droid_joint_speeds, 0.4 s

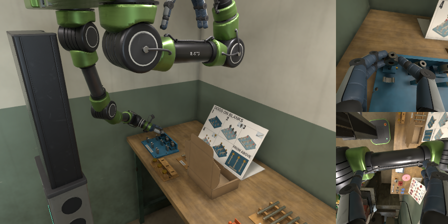R joints 0 78 130 0 112 0, 261 -218 1630, 0 0 -100, 100 0 0, 126, tips 0 -75 146, 12 74 147, -12 74 147. L joints 37 11 55 68 -81 0, 584 371 924, 84 -13 -53, -14 -99 1, 22, tips 0 20 144, 12 -18 146, -12 -21 146. Torso joints 835. Base. Camera -189 -737 1642, 55 74 -39, 80 -60 0

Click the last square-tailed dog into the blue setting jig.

[0.00, 0.00, 0.00, 0.00, 0.00, 0.00, 0.00, 0.000, 0.000, 0.000, 0.000, 0.000, 0.000, 0.000, 0.000, 0.000, 0.02, 0.06, -0.21, 0.07, 0.03, -0.17, 0.94, 0.000, 0.000, 0.000, 0.000, 0.000, 0.000, 0.000, 0.000, 0.000, 0.000, 0.000, 0.000, 0.000]
